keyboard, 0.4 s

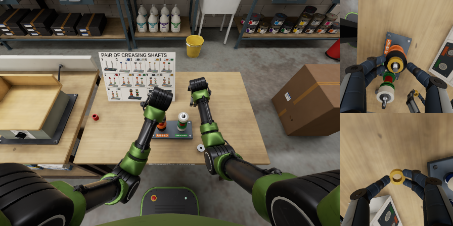R 148 770 558, 0 100 1, -17 1 -98, 24, tips 0 -21 144, 12 21 146, -12 21 146. L -50 666 399, -2 100 -1, -17 1 99, 45, tips 0 31 146, 12 -31 147, -12 -31 147. Base. Head 0 58. Camera 857, 0 85 52, 100 0 0

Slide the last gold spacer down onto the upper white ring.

R> a6 r20 s13 x15 L> a18 r14 s3 z8 thumb 0 6 0 index 0 -5 0 middle 0 -5 0
